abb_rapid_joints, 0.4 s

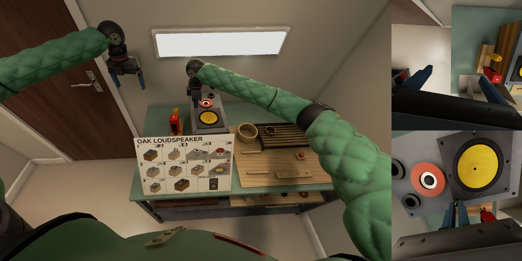R joints 67 17 -76 92 68 -97 -32, 770 97 213, 0 0 -100, -98 -22 0, 8. L joints 72 65 -68 113 85 -98 46, 705 392 355, 0 0 -100, 0 -100 0, 110. Torso joints 827. Base. Camera 141 16 780, 62 8 -78, 13 -99 0
T_ROB_R: MoveAbsJ [67.2,16.9,-76.0,91.6,67.8,-96.7,-32.2], vmax, fine, tool0;
T_ROB_R: g_MoveTo 7.9;
T_ROB_L: MoveAbsJ [71.7,64.9,-68.1,112.7,84.5,-97.5,45.9], vmax, fine, tool0;
T_ROB_L: g_MoveTo 110.0;
Set_torso [826.9];
Set_base [0.0,0.0,0.0];

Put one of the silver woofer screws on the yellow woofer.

T_ROB_R: MoveAbsJ [67.2,17.0,-75.9,91.7,67.9,-96.7,-32.3], vmax, fine, tool0;
T_ROB_R: g_MoveTo 0.0;
